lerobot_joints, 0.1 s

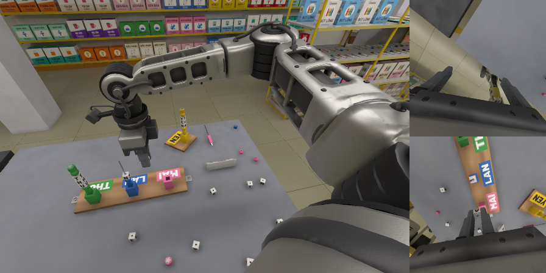R joints 98 35 -102 101 -84 82 4, 442 -129 158, 0 0 -100, 87 -49 0, 15. L joints 99 78 -93 110 -86 95 -147, 385 371 202, 0 0 -100, 0 -100 0, 110. Torso joints 468. Base. Camera 106 -53 500, 59 -48 -65, -63 -78 0
{"right_j1.pos": 98.5, "right_j2.pos": 35.1, "right_j3.pos": -101.8, "right_j4.pos": 100.8, "right_j5.pos": -84.4, "right_j6.pos": 82.3, "right_j7.pos": 3.9, "right_grip.pos": 14, "left_j1.pos": 98.9, "left_j2.pos": 77.6, "left_j3.pos": -92.5, "left_j4.pos": 110.0, "left_j5.pos": -86.1, "left_j6.pos": 95.1, "left_j7.pos": -147.3, "left_grip.pos": 100, "t1.pos": 468.0, "forward.pos": 0.0, "left.pos": 0.0, "turn_left.pos": 0.0}

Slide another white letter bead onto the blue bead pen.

{"right_j1.pos": 99.3, "right_j2.pos": 26.8, "right_j3.pos": -99.3, "right_j4.pos": 91.4, "right_j5.pos": -81.8, "right_j6.pos": 84.6, "right_j7.pos": 0.9, "right_grip.pos": 0, "left_j1.pos": 98.9, "left_j2.pos": 77.6, "left_j3.pos": -92.5, "left_j4.pos": 110.0, "left_j5.pos": -86.1, "left_j6.pos": 95.1, "left_j7.pos": -147.4, "left_grip.pos": 100, "t1.pos": 467.9, "forward.pos": 0.0, "left.pos": 0.0, "turn_left.pos": 0.0}
